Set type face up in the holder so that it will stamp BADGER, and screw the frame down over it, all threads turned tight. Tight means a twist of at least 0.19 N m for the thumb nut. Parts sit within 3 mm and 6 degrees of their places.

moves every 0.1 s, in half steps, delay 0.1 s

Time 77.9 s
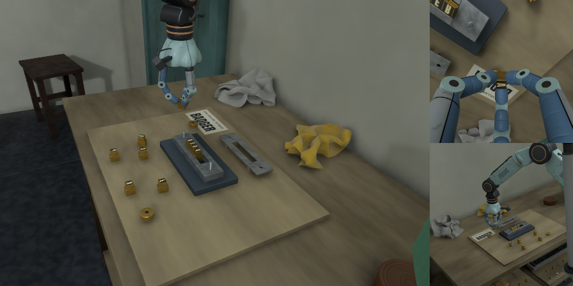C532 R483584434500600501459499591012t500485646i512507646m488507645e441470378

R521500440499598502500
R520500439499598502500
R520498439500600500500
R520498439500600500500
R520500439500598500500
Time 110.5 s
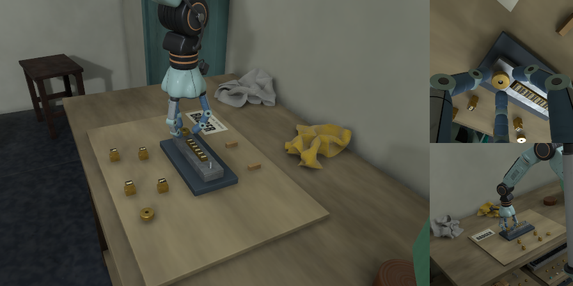C532 R486593418500600500573500431034t500475646i522512646m478513646e445469373

R499500502498388499500
R500500500500386500500
R500500500500388500500
R500500500498386499500
R500500500498388499500
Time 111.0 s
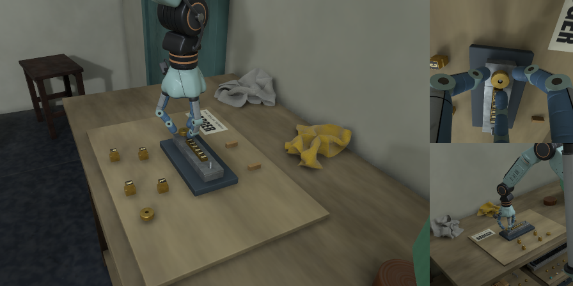C532 R486593418500600500595500530034t500475646i522512646m478513646e445469373

R500500500497388501500
R500500500498388499500
R500500500498388499500
R500500500498384499500
R500500500498386499500
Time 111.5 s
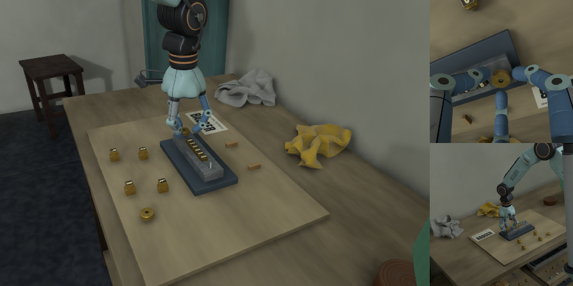C532 R486593418500600500520500598034t500475646i522512646m478513646e445469373

R500500500498388499500
R500500500497388501500
R500500500497388501500
R500500500500386500500
R500500500500388500500
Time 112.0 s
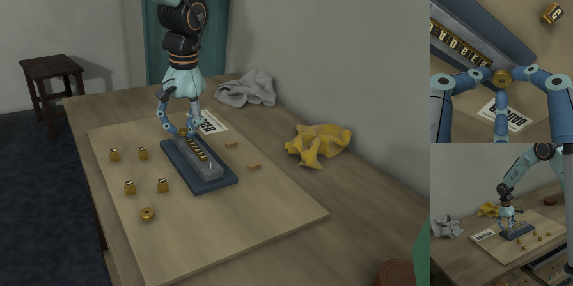C532 R486593418500600500424500565034t500475646i522512646m478513646e445469373

R500500500498386499500
R500502500498388499500
R500506500498386499500
R500506500500412500500
R500502500500458500500
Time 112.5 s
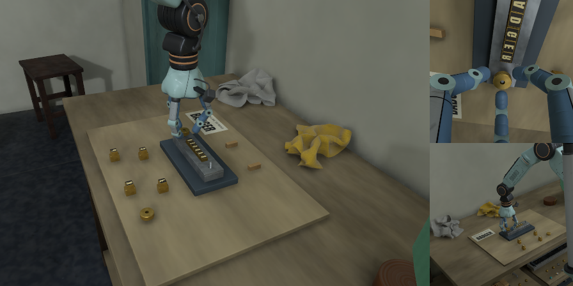C532 R486594418500600500406500467034t500475646i522512646m478513646e445469373

hold
hold
Rt500505500i496498500m504498500
hold
Rm504498500
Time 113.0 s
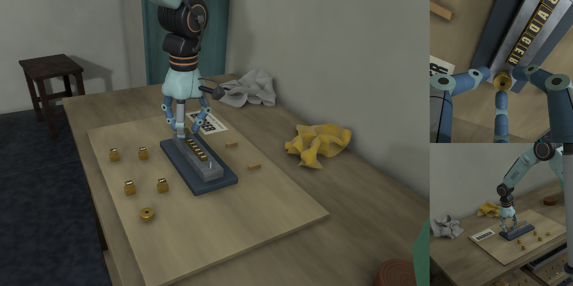C532 R486594418500600500410500457031t500477646i520512646m480512646e445469373

Rt500504500i496498500m504498500
Rt500502499i497499499m503498499
Rt500506497i492496496m508495496
Rt500507497i490494495m510494495
Rt500508497i490494495m511494495
R500498500500508500500t500508497i488494495m512493494
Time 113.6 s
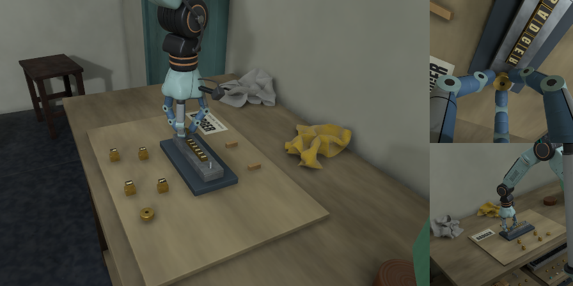C532 R486594418500600500409500458020t500483645i516509645m484510646e445469373

R500498500500548500500t500508496i488494494m513493493
R500500500502590501500
R500500500502608501500t500509496i487494493
R500498500500612500500
R500498500500614500500
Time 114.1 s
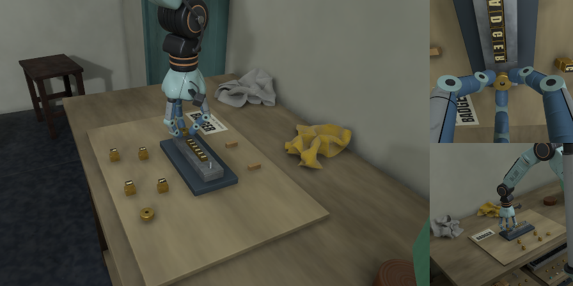C532 R486594418500600500405500532020t500483645i516509645m484510645e445469373

R500500500503616499500
R502500501503612499500
R501498503502612501500
R501498503502614501500
R502500501502614501500
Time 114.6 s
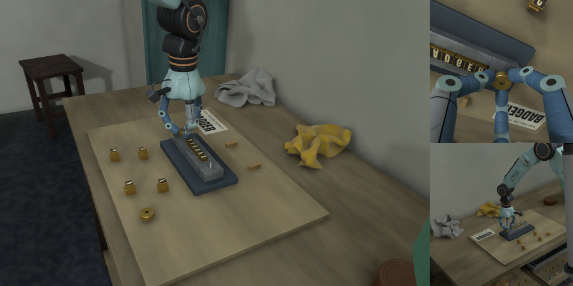C532 R486594418500600500483500599020t500483646i517508645m485509645e445469373

R502500501502612501500
R501500503502614501500i486495494m511493495
R501500503502612501500
R502500501502614501500
R503500502500614500500
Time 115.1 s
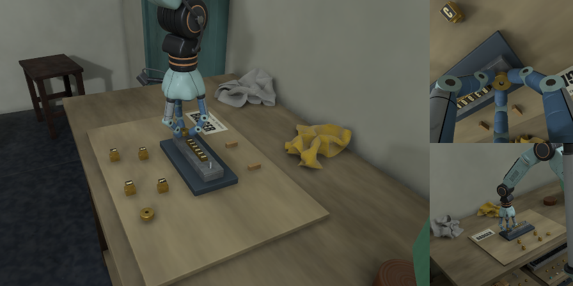C532 R485594418499600500578501563020t500483646i516508645m484509646e445469373

R503500502500614500500t500508496i488496494m511494494
R502500501503614499500m510495494
R503500499503612499500i490497495m510496495
R503500499502614501500
R502500501500614500500t500509496i489495495m512495495
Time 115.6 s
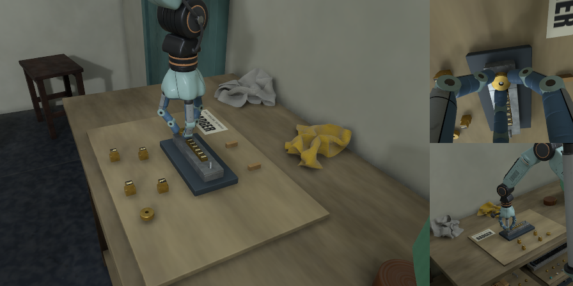C532 R485594418499600500593501462020t500482646i515509645m484508646e445469373

R502500501500614500500t500510496m513495494
R503500499503616499500i489495494
R503500499503614499500m513494493
R503500499500606500500t500509496
R503500499500568500500i490495495m512494494
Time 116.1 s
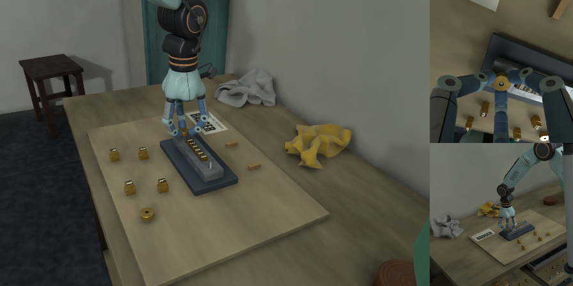C532 R486594418500600500514500401020t500483646i515509645m483509646e445469373

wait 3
R500498500t500504498i495497498m506497497
Rt500499500i499500500m501500500
R501496498t500498500i502501500m498501500
R501494498500492500500t500496500i503502500m497502500
R500494500500454500500m497502500
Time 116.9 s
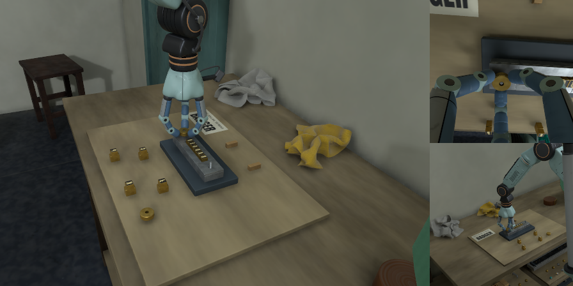C532 R486594418500600500504500400023t500481646i516510646m481510646e445469373

R500498500498410499500
R500500500498390499500t500497500i503501500
R500500500497386501500m499501500
R500500500497386501500t500497501i503501501
R500500500500388500500
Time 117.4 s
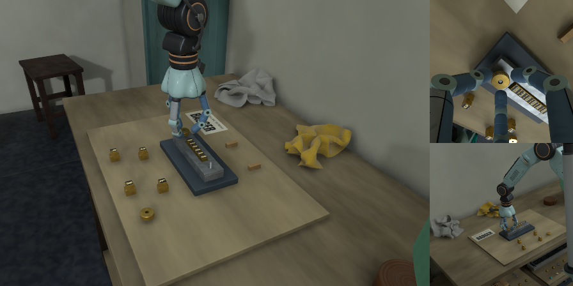C532 R486593418500600500579500439031t500477646i520512646m479512646e445469373

R500500500500388500500
R500500500498386499500
R500500500498386499500
R500500500498388499500
R500500500498386499500
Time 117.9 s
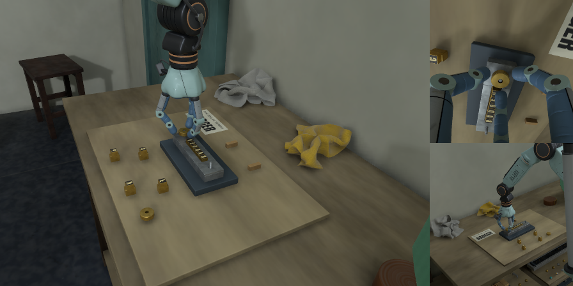C532 R486593418500600500592500539033t500475647i521512647m479512646e445469373

R500500500498384499500
R500500500497386501500
R500500500497388501500
R500500500500388500500
R500500500500386500500
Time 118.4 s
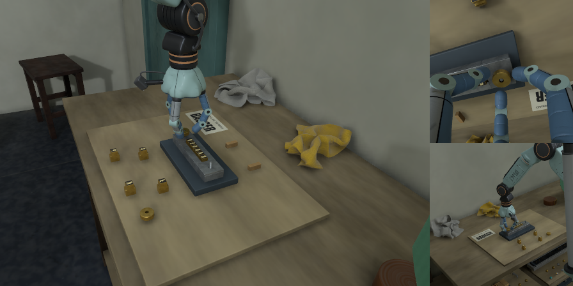C532 R486593418500600500509500600033t500475647i521512647m479512646e445469373

R500500500498388499500
R500500500498388499500
R500500500498384499500
R500500500498386499500
R500500500498386499500
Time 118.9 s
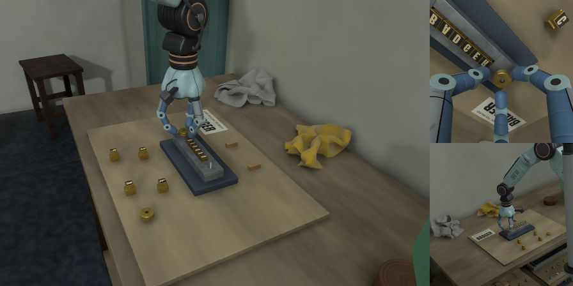C532 R486593418500600500418500557033t500475647i521512647m479512646e445469373

R500500500498386499500
R500504500498388499500
R500508500498396499500
R500506500500434500500
R500502500500474500500
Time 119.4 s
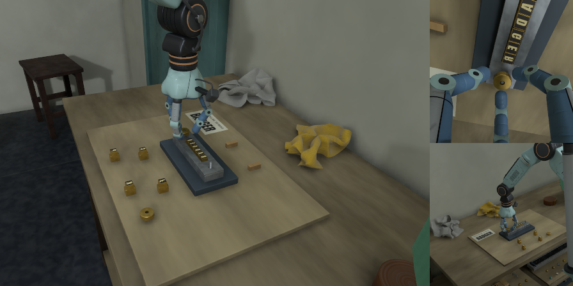C532 R486594418500600500408500462033t500475647i521512647m479512646e445469373

R500500500500496500500
hold
Rt500505500i496497500m504498500
hold
R500498500t500505500i495497500
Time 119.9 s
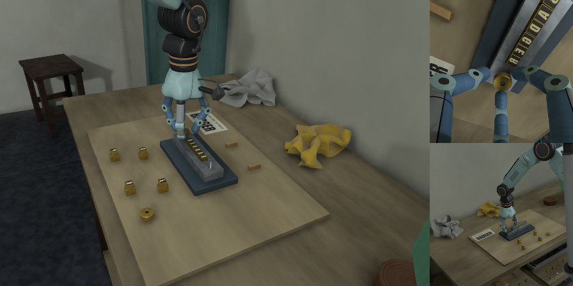C532 R486594418500600500409500458030t500477647i520512647m480511646e445469373

Rt500501500i499499500
Rt500504498i495497497m505498498
Rt500507497i489494495m510495496
Rt500511495i485492492m514492493
R500500500t500509496i486493493
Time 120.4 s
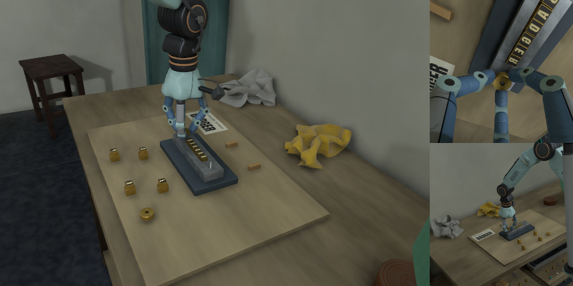C532 R486594418500600500409500458020t500483645i516509646m484509646e445469373

Rt500507497m512494494
Ri488494494m511495494
R500498500500508500500m511495495
R500500500500548500500t500506497
R500500500502590501500m510496495
R500500500502610501500
R500500500502612501500t500507497i486495493m511493494
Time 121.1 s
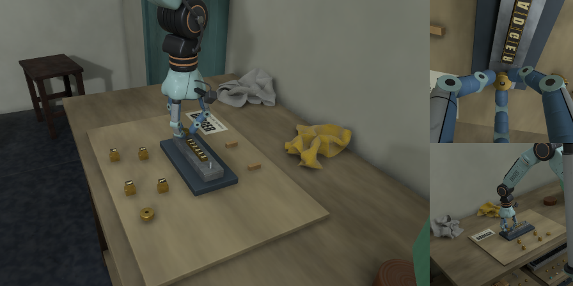C532 R486594418500600500400500501020t500483645i517508646m484510646e445469373

R499500502500614500500
R499498502500612500500t500508497i484495493m511492494
R501500503502612501500i484496493
R502500501502614501500t500509496
R502500501502616501500t500509496i485496493m511494494
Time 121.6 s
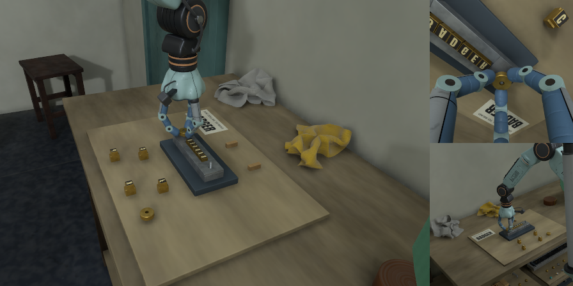C532 R486594418500600500453500588020t500483646i517508646m484508645e445469373

R501500503503612499500
R502500501503612499500t500508496i486496493m510495495
R502500501502614501500
R502500501502612501500
R503500502502616501500
